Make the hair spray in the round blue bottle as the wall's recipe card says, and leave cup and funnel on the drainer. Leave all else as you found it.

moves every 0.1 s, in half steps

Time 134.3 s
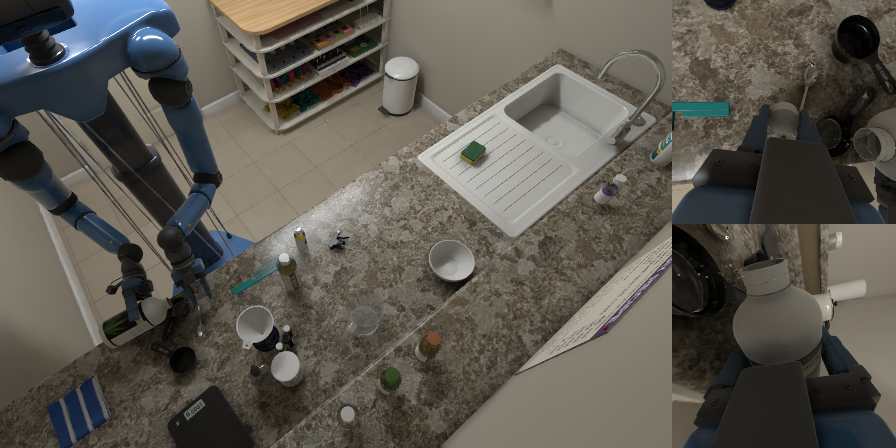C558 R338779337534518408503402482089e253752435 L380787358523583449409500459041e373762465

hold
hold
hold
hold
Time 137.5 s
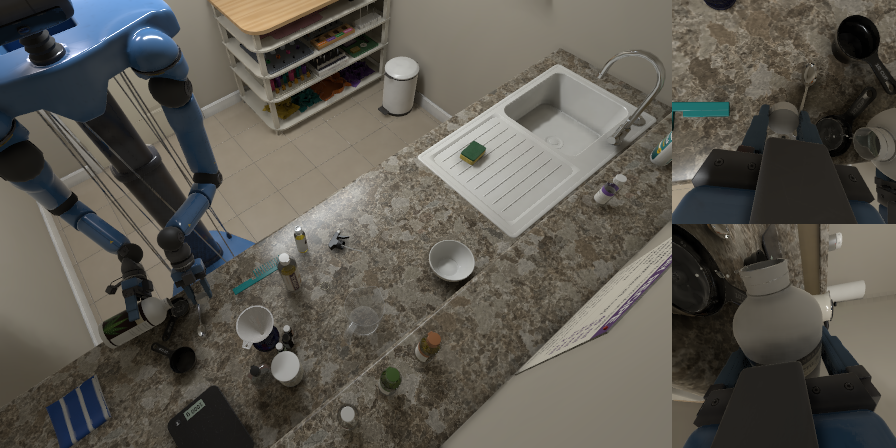C558 R338779337534517408504402483089e253752435 L380787358523583449409500459041e373762465

hold
hold
hold
hold
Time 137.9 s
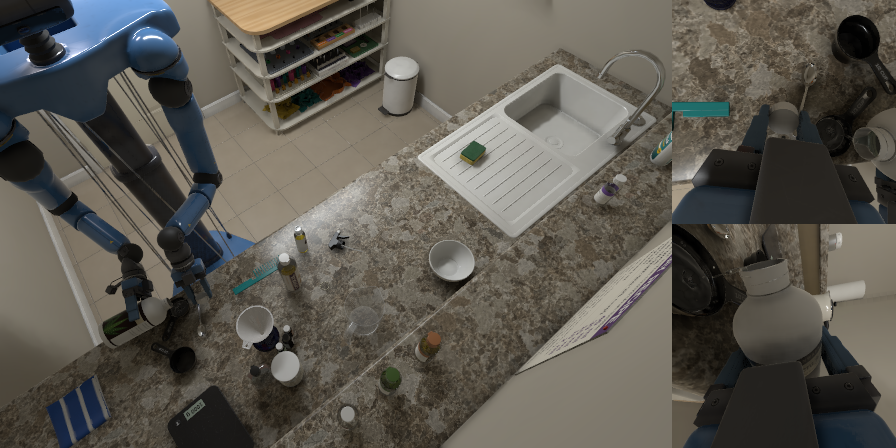C558 R338779337534517408504402483089e253752435 L380787358523583449409500459041e373762465

hold
hold
hold
hold
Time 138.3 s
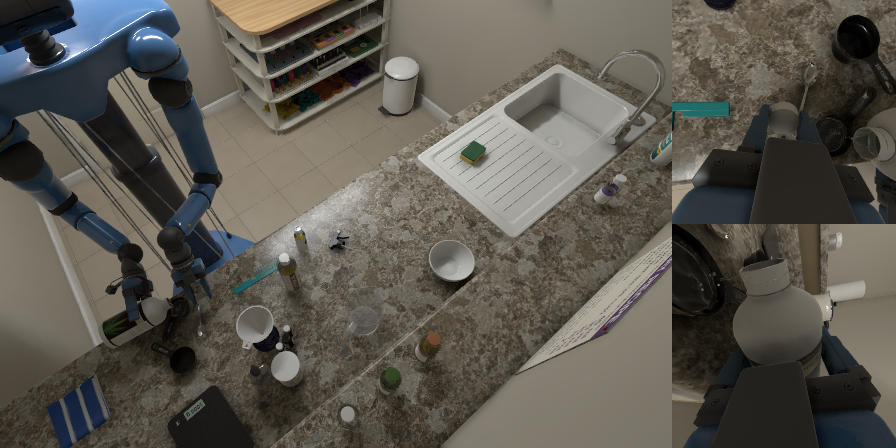C558 R338779337534517408504402483089e253752435 L380787358523583449409500459041e373762465

hold
hold
hold
hold
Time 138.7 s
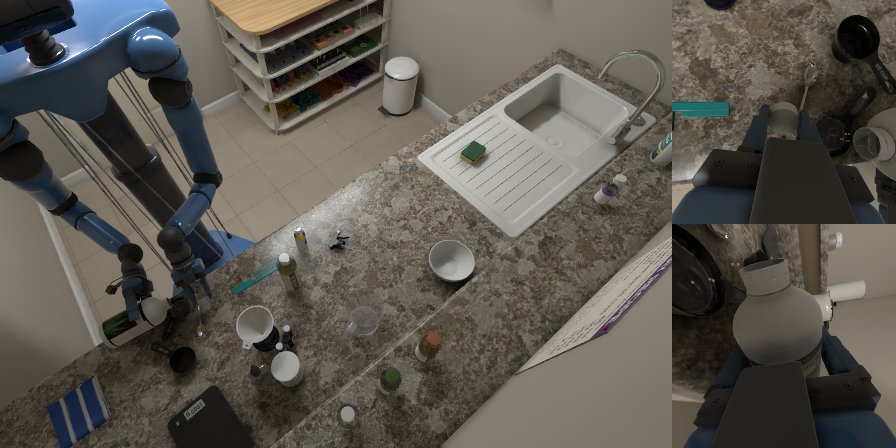C558 R338779337534517408504402483089e253752435 L380787358523583449409500459041e373762465

hold
hold
hold
hold
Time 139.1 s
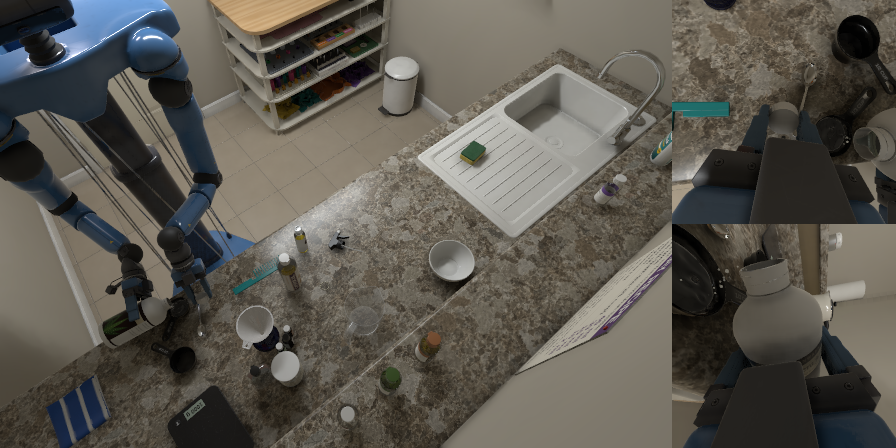C558 R338779337534517408504402483089e253752435 L380787358523583449409500459041e373762465

hold
hold
hold
hold
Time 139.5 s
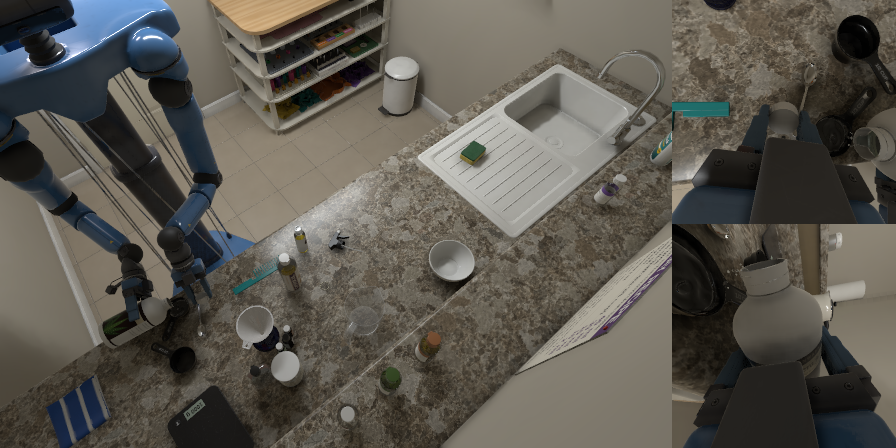C558 R338779337534517408504402483089e253752435 L380787358523583449409500459041e373762465

hold
hold
hold
hold
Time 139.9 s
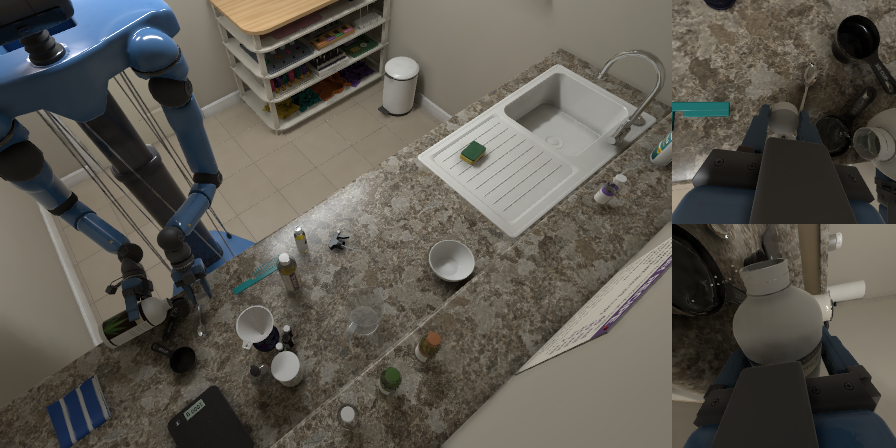C558 R338779337534517408504402483089e253752435 L380787358523583449409500459041e373762465

hold
hold
R500500503500500493500
R500502503503502485500
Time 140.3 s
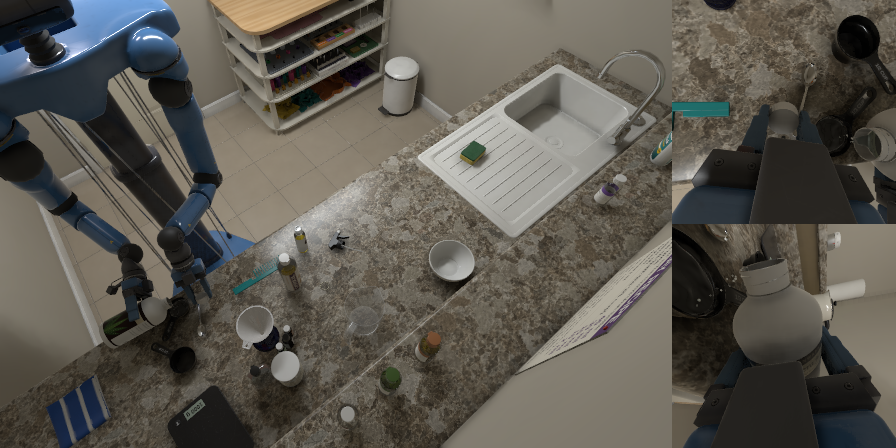C558 R338779338535517408500402482089e253752435 L380787358523583449409500459041e373762465

R500502503
hold
hold
hold
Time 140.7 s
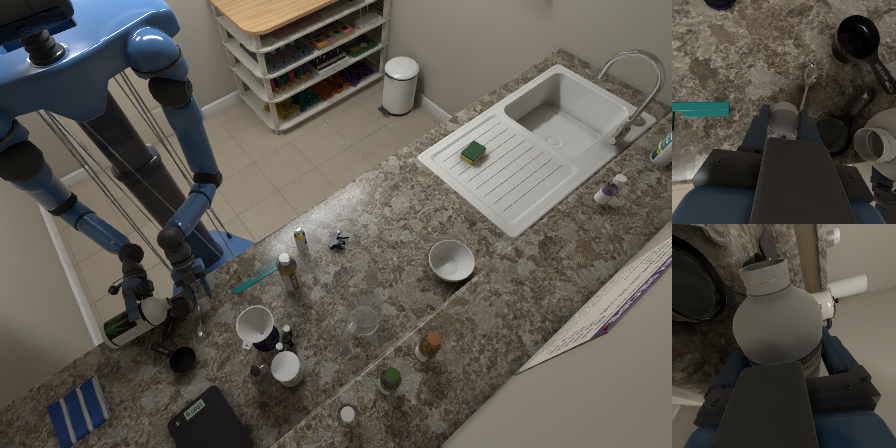C558 R338780338534517408497402481089e253752435 L380787358523583449409500459041e373762465

hold
hold
hold
hold
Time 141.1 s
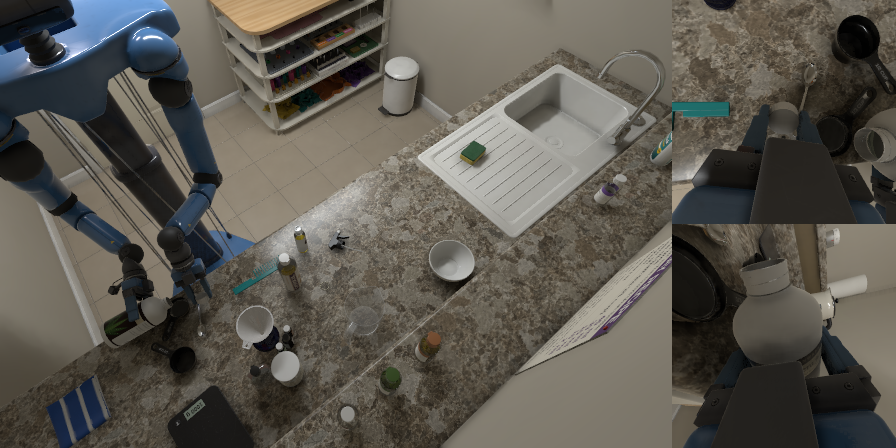C558 R338780338534517408497402481089e253752435 L380787358523583449409500459041e373762465

hold
hold
hold
hold
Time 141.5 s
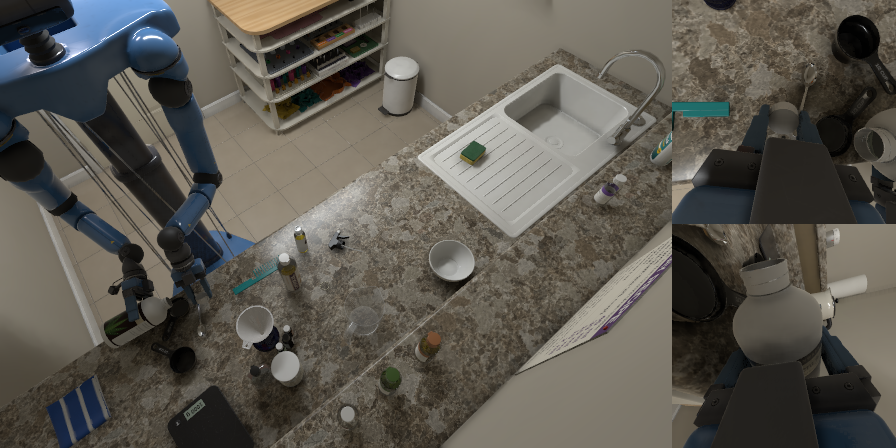C558 R338780338534517408497402481089e253752435 L380787358523583449409500459041e373762465

hold
hold
hold
hold
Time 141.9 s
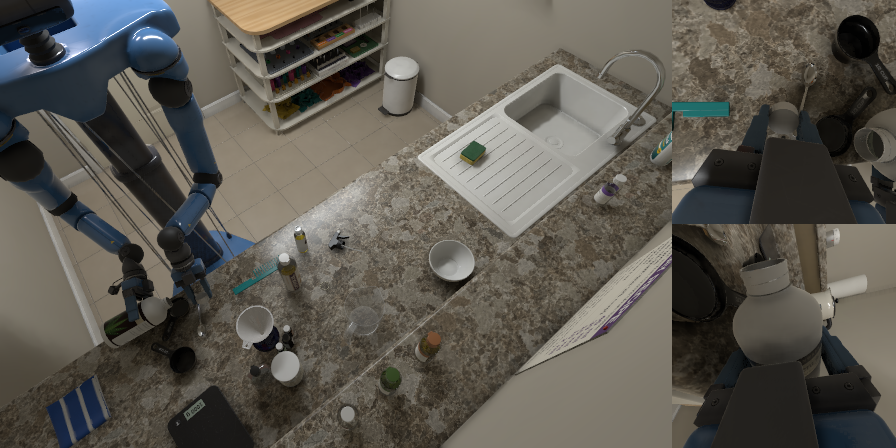C558 R338780338534517408497402481089e253752435 L380787358523583449409500459041e373762465

hold
hold
hold
hold
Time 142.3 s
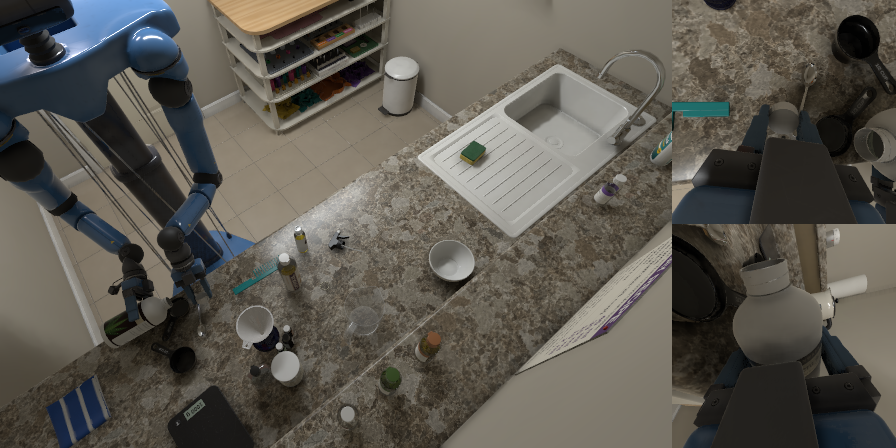C558 R338780338534517408497402481089e253752435 L380787358523583449409500459041e373762465

hold
hold
R500494503505502486500
R501490506510504473500
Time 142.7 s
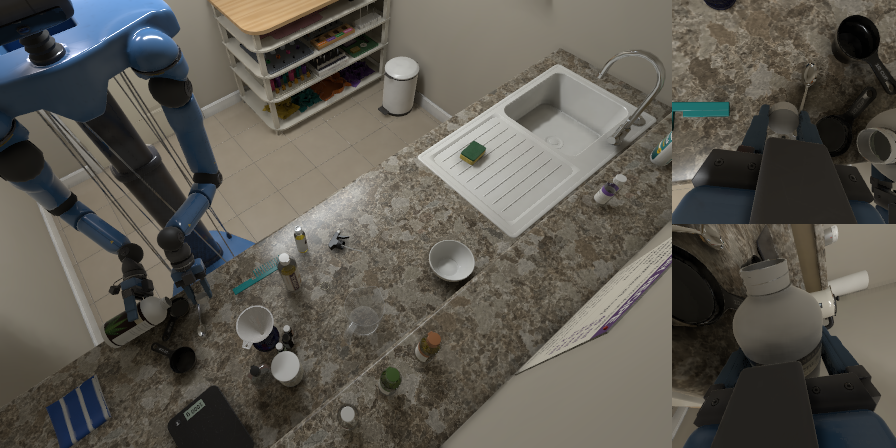C558 R338779338535517408490403478089e253752435 L380787358523583449409500459041e373762465

R503478510512506467500
R506466509513506465500
R508466509513508462500
R512472511513508462500
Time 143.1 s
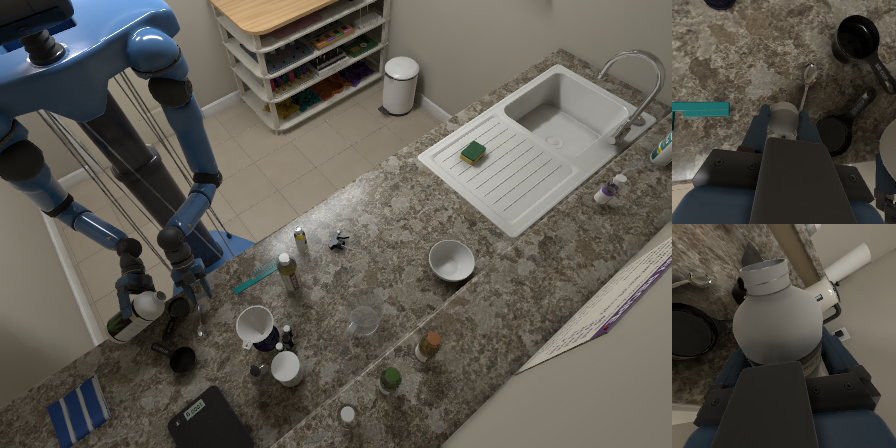C558 R340773340535517408462413469089e251752433 L380787358523583449409500459041e373762465

R513472512513506462500
R515472511512506464500
R511480508510506473500
R508486506506504482500
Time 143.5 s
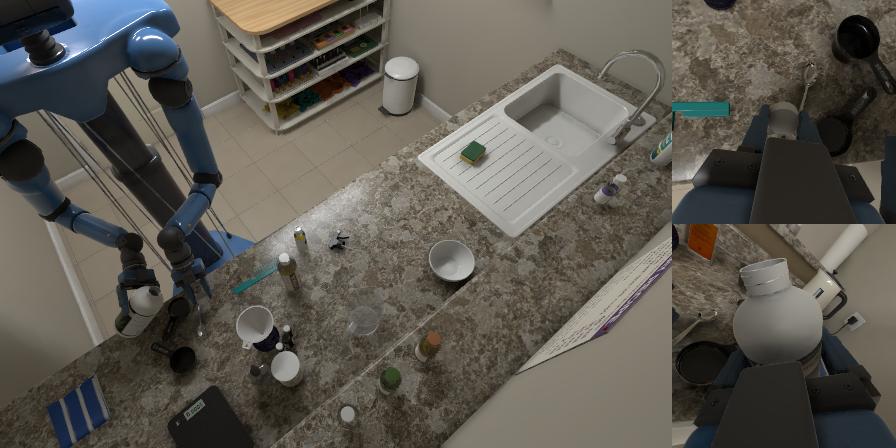C558 R343769342535518408441428464089e250752429 L380787358523583449409500459041e373762465

R505492504
hold
hold
hold
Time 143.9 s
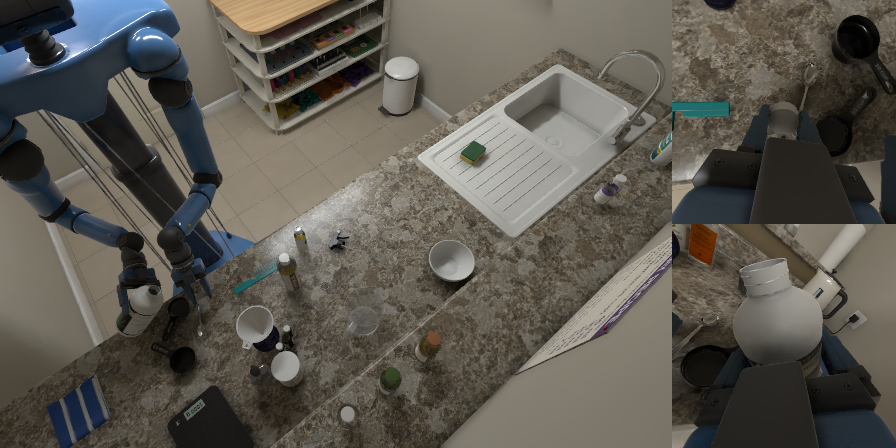C558 R343768342535517408439430464089e250752429 L380787358523583449409500459041e373762465

hold
hold
hold
hold
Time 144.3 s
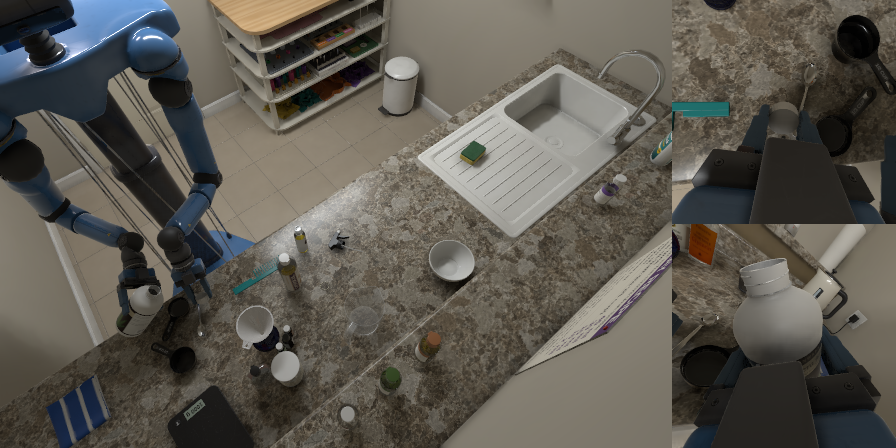C558 R343768342535517408439430464089e250752429 L380787358523583449409500459041e373762465

hold
hold
R509482494498496499500
R522466487501490496500
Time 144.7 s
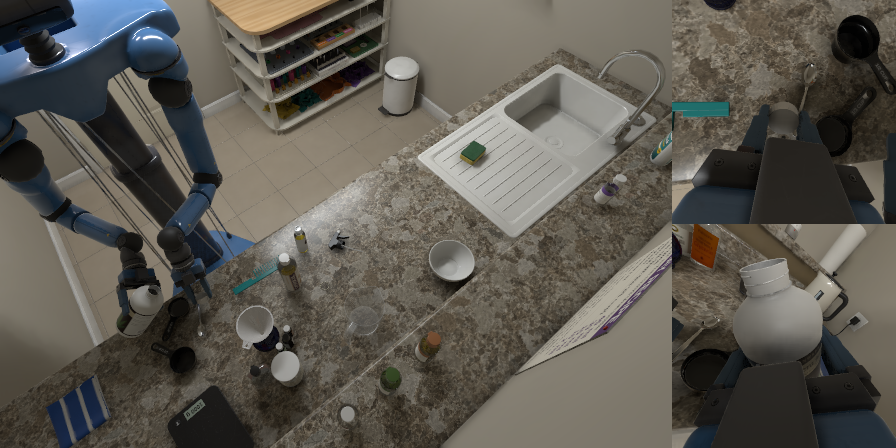C558 R345766341537517409439430462089e250753429 L380787358523583449409500459041e373762465

R538446478502484494500
R551430471502480491500
R558418465500476490500
R558418465500476490500
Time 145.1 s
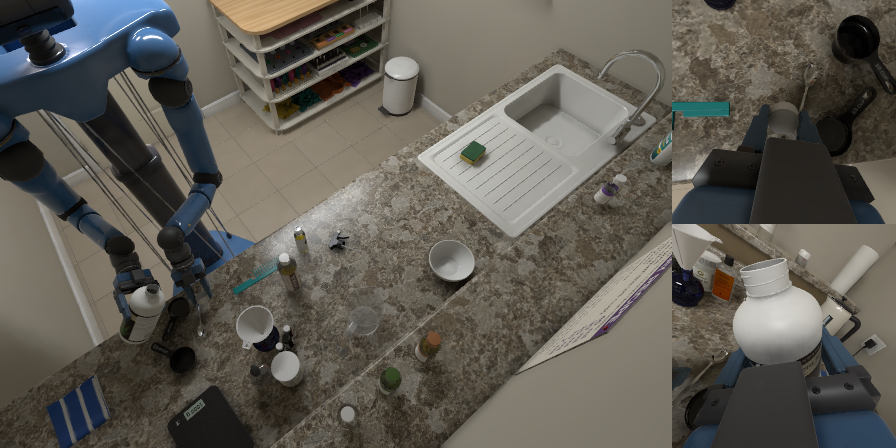C558 R356751334553515416441436451089e261756432 L380787358523583449409500459041e373762465

R559426464501476488500
R561438461499476487500 L500496500500498503500
R563454455498478489500 L502482497500492507500
R563470452500480493500 L504466491498482513500
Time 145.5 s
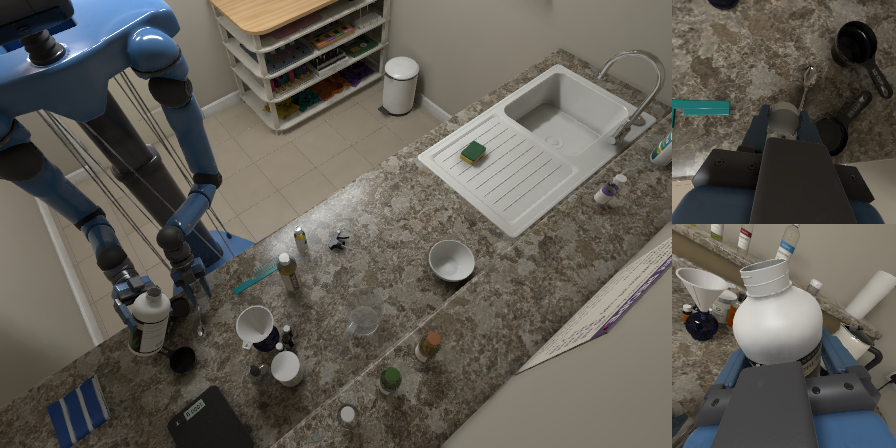C558 R370740325567510427445442441089e276761424 L380784358522583449411496455041e373762464

R565488449500480493500 L507440480495468524500
R567504445502480491500 L510418473492454534500
R569518439502482491500 L511406471493448540500
R571530438500484493500 L512404469493448540500
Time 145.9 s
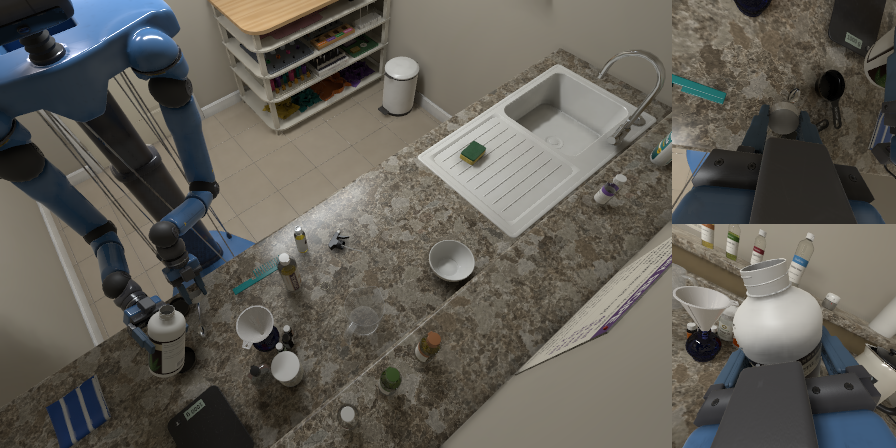C558 R385741312578506437450446433089e290763410 L382766352517586452436473428041e373759451

R571538438502484494500 L513406465494448538500
R571538438502482494500 L517414463494448538500
R571538438502482494500 L522424457494450538500
R571540438502484494500 L527432450494450538500
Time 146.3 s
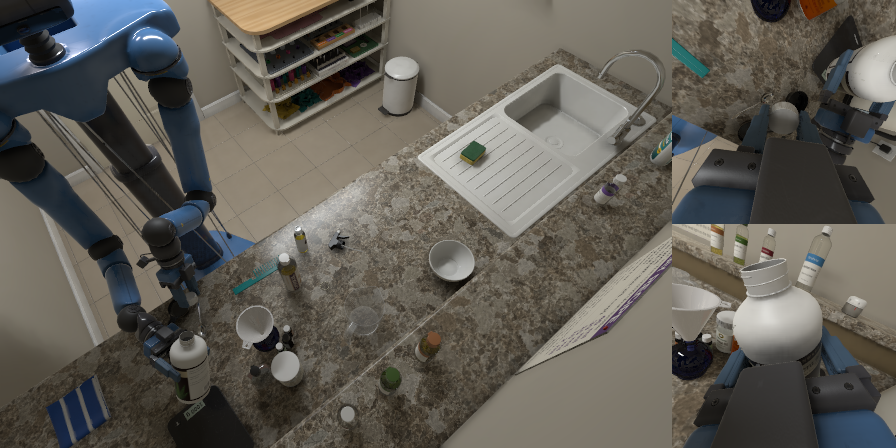C558 R400749298586501448456450426089e301760394 L387748343510588454478457413041e376751432

R569540439502484494500 L531442444496450536500
R565536441502484494500 L536450437494450535500
R549526457501488496500 L542460429494450535500
R532518474 L547468423496450536500
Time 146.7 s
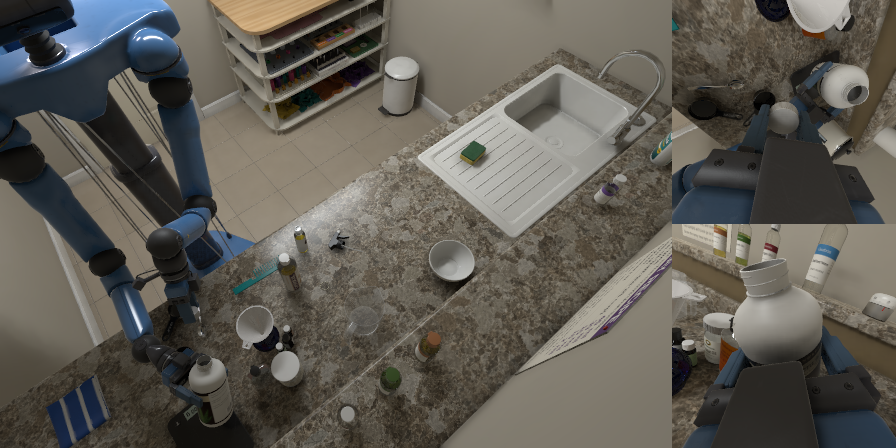C558 R413756286590498457461452421089e313752377 L395739327503589454525454415041e383740417

R517510490500496500500 L551474421497452535500
L551476421497452535500
L549476419497452535500
L547478423496456532500
